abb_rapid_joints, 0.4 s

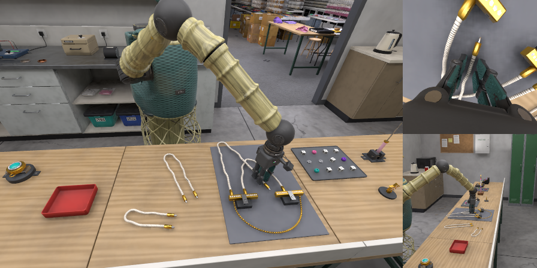R joints 126 -8 27 80 -20 -53 -145, 803 88 30, -7 -1 -100, 0 -100 1, 24. Torso joints 544. Base. Camera 1123 -371 625, -69 39 -61, 47 88 2
MoveAbsJ [126.2,-8.0,26.6,80.5,-19.6,-52.7,-144.6], vmax, fine, tool0;
g_MoveTo 24.0;
Set_torso [544.2];
Set_base [0.0,0.0,0.0];

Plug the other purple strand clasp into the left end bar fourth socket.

MoveAbsJ [125.8,-8.1,26.5,80.5,-19.8,-52.3,-144.5], vmax, fine, tool0;
g_MoveTo 0.0;
Set_base [0.1,0.0,0.0];
